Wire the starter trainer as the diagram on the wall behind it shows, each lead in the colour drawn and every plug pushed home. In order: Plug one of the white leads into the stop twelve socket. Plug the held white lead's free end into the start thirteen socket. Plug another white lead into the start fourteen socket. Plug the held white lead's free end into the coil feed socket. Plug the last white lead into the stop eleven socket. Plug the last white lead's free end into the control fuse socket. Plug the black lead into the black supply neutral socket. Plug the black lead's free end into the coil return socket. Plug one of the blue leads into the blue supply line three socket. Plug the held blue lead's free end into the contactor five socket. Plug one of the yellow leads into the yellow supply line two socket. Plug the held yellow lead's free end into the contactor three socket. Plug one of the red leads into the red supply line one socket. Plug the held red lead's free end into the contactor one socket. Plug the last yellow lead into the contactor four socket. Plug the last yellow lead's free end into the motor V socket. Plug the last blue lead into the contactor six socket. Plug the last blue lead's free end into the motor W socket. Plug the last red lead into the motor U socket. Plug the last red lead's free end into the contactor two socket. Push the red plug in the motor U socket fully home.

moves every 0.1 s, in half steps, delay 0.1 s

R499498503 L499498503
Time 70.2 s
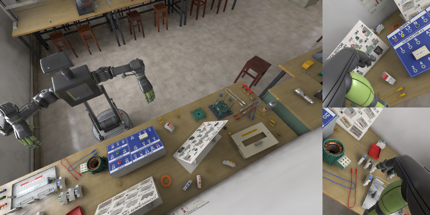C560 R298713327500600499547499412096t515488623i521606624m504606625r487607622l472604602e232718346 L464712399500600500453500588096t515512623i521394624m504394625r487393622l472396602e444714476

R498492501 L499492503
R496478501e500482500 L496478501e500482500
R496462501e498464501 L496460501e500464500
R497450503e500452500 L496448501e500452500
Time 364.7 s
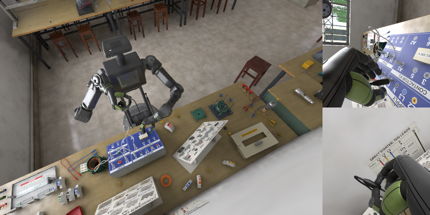C560 R456656344595525483482500402000t517536606i519556607m506545563r490543556l478542551e367701358 L466743342484578440598505480025t515474624i521433625m504433625r487432621l472431609e521736426

L499498492
hold
hold
hold
Lt500495500i500505500m500505500r500504500l500505500
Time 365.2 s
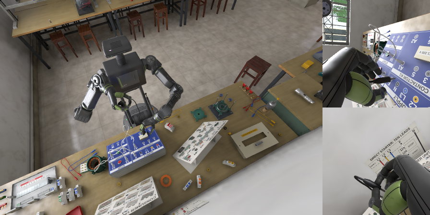C560 R456656344595525483482500402000t517536606i519556607m506545563r490543556l478542551e367701358 L466743341484578440598505480025t515474624i521433625m504433625r487432621l472431609e521736425

hold
Lt500495500i500505500m500505500r500504500l500505500
Lt500495500i500505500m500505500r500504500l500506500
Lt500496500i500505500m500505500r500504500l500506500
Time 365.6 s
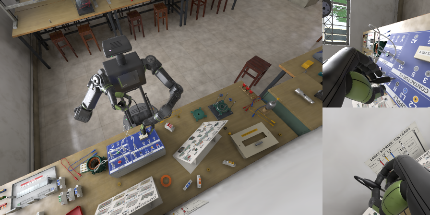C560 R456656344595525483482500402000t517536606i519556607m506545563r490543556l478542551e367701358 L466743341484578440598505480014t515468624i521439625m504439625r487437621l472437609e521736425

Lt500495500i500505500m500505500r500504500l501506500
Lt500495500i500506500m500505500r500504500l501506500
Lt500500499i500501500m500505500r500504500l500506500
Lt500501500m500505500r500504500
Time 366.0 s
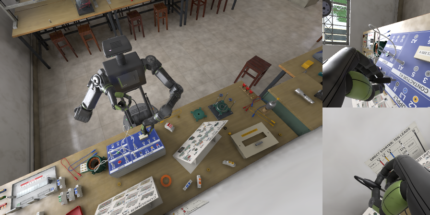C560 R456656344595525483482500402000t517536606i519556607m506545563r490543556l478542551e367701358 L466743341484578440598505480006t515465625i522443626m504446626r487442621l472445609e521736425

Lt501490497i499507498m500502499r500509500l500504500
Lt502482495i499511497m500502498
Lt503476491i499514495m500503497
Li499515494l500501500
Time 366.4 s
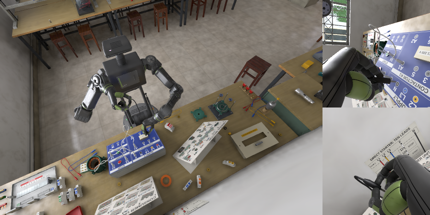C560 R456656344595525483482500402000t517536606i519556607m506545563r490543556l478542551e367701358 L466743341484578440598505480000t515456622i521448625m504449624r487451621l472449609e521736425

Lt502488495i499509496m500502499r500501500l500501500
Lt503488495i498509496
Lt503487494i498510496m501503499
Lt502489496i499509497m501502500r500498500l500498500
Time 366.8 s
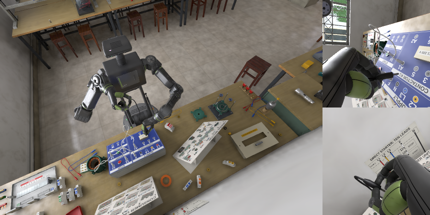C560 R456656344595525483482500402000t517536606i519556607m506545563r490543556l478542551e367701358 L466743341484578440598505480000t514455622i521447625m504449624r487452621l472449609e521736425

Lt502492497i500508497
Lt502494498i500506498m500500499r500496500l500496500
Lt501503500i500498499m499494500r500491501l499492500
Rt503510495 Lt501514502i500490500m500491500r500489500l500488500
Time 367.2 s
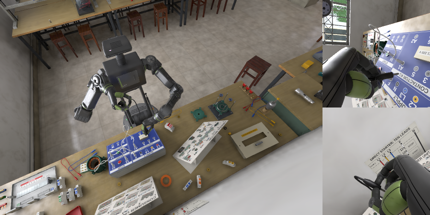C560 R456656344595525483482500402000t517536606i519556607m506545563r490543556l478542551e367701358 L466743341484578440598505480000t514455622i521447625m504447624r487447621l472445609e521736425

Lt501518502i500487501m500487501r500487500l500487500
Lt500515502i500489501m500490501
Lr500494500l501494500
hold
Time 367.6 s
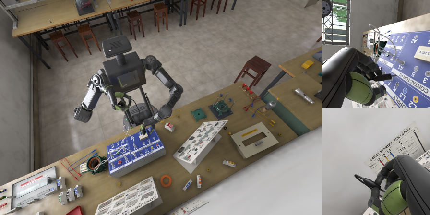C560 R456656344595525483482500402000t518536606i519556607m506545563r490543556l478542551e367701358 L466743341484578440598505480023t515473624i521434626m504434625r487434621l472432609e521736425

hold
hold
hold
hold
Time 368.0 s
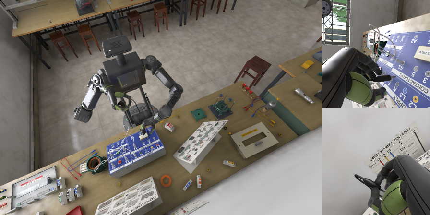C560 R456656344595525483482500402000t518536606i519556607m506545563r490543556l478542551e367701358 L466743341484578440598505480025t515474624i521434626m504434625r487433621l473431610e521736425

hold
hold
hold
hold
hold
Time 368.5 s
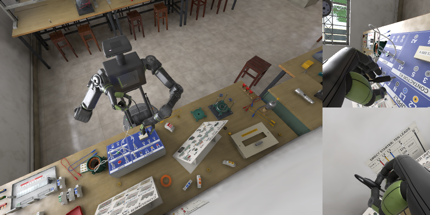C560 R456656344595525483482500402000t518536606i519556607m506545563r490543556l478542551e367701358 L466743341484578440598505480025t515474624i521434626m504434625r487433621l473431610e521736425

hold
hold
hold
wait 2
L500498506
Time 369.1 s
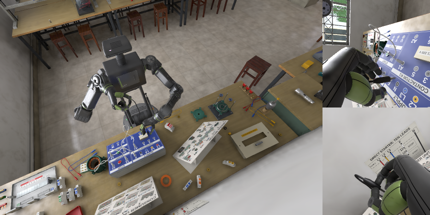C560 R456656344595525483482500402000t518536606i519556607m506545563r490543556l478542551e367701358 L466743341484578440598505480025t515474624i521434626m504434625r487433621l473431610e521736425

L503498507t500494500i500507500m500505500r500505500l500505500
hold
Lt500494500i500507499m500505500r500505500l500505500
Lt500495500i500507499m500505500r500505500l500506500
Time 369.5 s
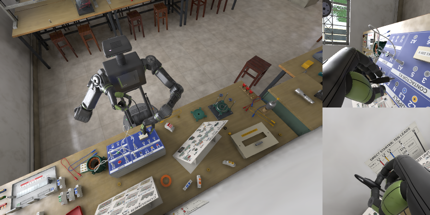C560 R456656344595525483482500402000t518536606i519556607m506545563r490543556l478542551e367701358 L466744341484578440598505480014t515468624i521440626m504438625r487438621l473435610e521736426

Lt500496500i500506500m500505500r500505500l500506500
Lt500498500i500503500m500505500r500505500l500506500
Lt500501500i500499500m500505500r500505500l500506500
Lm500505500r500505500l500506500
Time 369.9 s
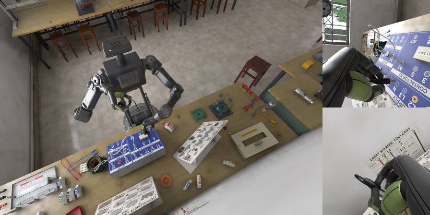C560 R456656344595525483482500402000t518536606i519556607m506545563r490543556l478542551e367701358 L466744341484578440598505480008t514467625i521443626m504444625r487444622l472443610e521736426

Lm500505500r500505500
Lt501490497i499507498m500501499
Lt502482494i499511496m500502498
Lt503476491i499514495m500503497r500503500l500502500
